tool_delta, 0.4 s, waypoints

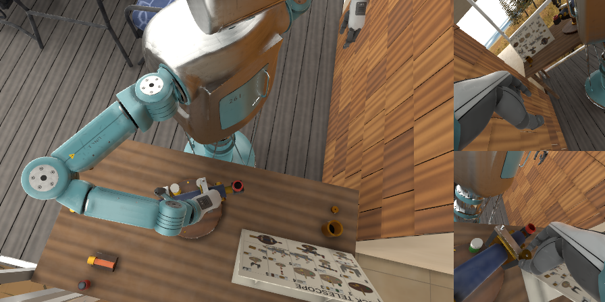R -36 889 145, -1 100 0, 88 1 48, 11, tips 15 29 124, 15 65 125, 7 45 63. L 447 817 740, 0 100 0, -4 0 100, 33, tips 15 -14 124, 15 -80 125, 6 -44 74. Base. Camera 1122, 2 94 34, 100 -2 0

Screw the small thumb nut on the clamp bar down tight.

R500500500499501538503t500497500i500503500m500500500 L500500500500500500501t500500500i500500500m500500500 B500500500
